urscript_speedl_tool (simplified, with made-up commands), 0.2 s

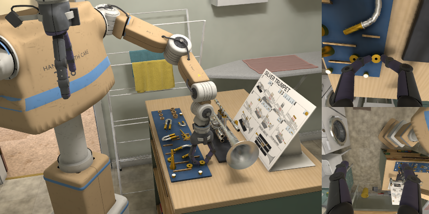R -200 215 595, 0 100 0, -17 0 99, 126, tips 0 -74 146, 0 74 147. L 120 761 1026, -1 100 0, 96 0 29, 18, tips 0 20 145, 0 -15 144. Base. Camera 784, -3 44 90, 100 6 0

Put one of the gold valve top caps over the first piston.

right: speedl(in_tool([0.003, 0.000, 0.000, 0.00, 0.00, 0.00]), a=5)
right: rq_move(0)
right: set_thumb([0.000, 0.000, 0.000])
right: set_index([0.000, 0.000, 0.000])
left: speedl(in_tool([0.010, 0.005, -0.088, 0.00, 0.00, -0.10]), a=5)
left: rq_move(248)
left: set_thumb([0.000, -0.007, -0.003])
left: set_index([0.000, 0.016, -0.005])
set_base([0.000, 0.000, 0.00])
